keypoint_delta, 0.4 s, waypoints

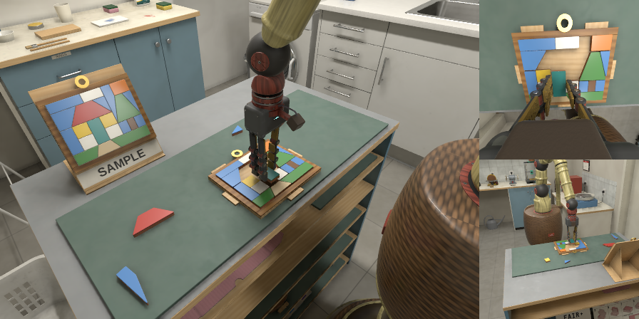R 46 483 561, 0 100 1, 73 -1 68, 30. Camera 545, -2 63 77, 100 4 0

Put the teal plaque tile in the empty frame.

R498501498503500502496501496
